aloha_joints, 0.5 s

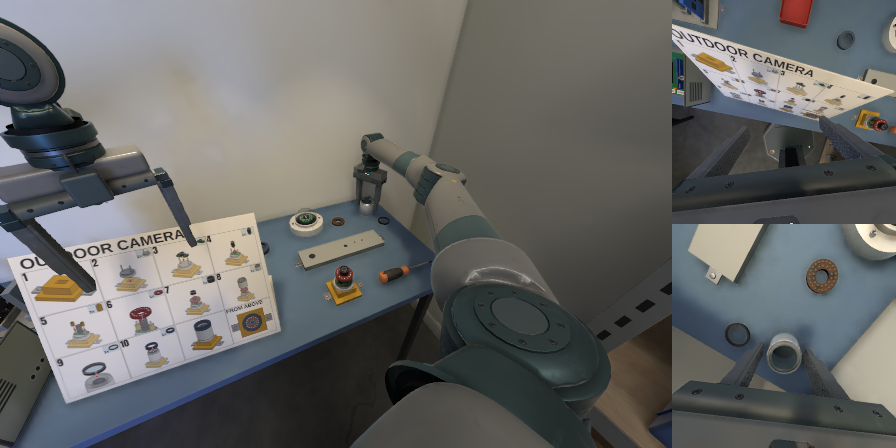R joints 78 62 -70 46 79 -92 -113, 615 -734 39, 0 0 -100, 99 10 0, 73. L joints 113 14 -85 97 -67 97 -95, 522 -20 289, 0 0 -100, 0 -100 0, 128. Torso joints 674. Base. Camera 118 -64 553, 57 -56 -60, -70 -72 0
[1.972, 0.245, -1.491, 1.692, -1.162, 1.691, -1.655, 1.00, 1.358, 1.076, -1.217, 0.803, 1.379, -1.614, -1.966, 0.57, 0.674, 0.000, 0.000, 0.000]

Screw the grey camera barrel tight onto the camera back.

[1.972, 0.245, -1.492, 1.691, -1.163, 1.691, -1.655, 1.00, 1.357, 1.075, -1.216, 0.802, 1.379, -1.615, -1.967, 0.41, 0.674, 0.000, 0.000, 0.000]
